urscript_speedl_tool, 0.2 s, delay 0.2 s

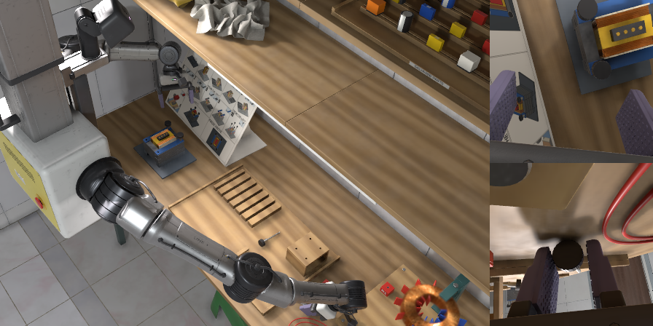R 240 1521 805, -59 77 23, -37 0 -93, 29. L -197 1365 1511, 11 91 -41, -97 0 -25, 94. Base. Camera 1544, 3 74 67, 100 -3 0

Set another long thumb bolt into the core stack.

speedl(in_tool([0.000, 0.000, 0.000, 0.00, 0.00, 0.00]), a=5) # right
rq_move(254) # right
speedl(in_tool([0.000, 0.000, 0.000, 0.00, 0.00, 0.00]), a=5) # left
rq_move(0) # left
set_base([0.000, 0.000, 0.00])
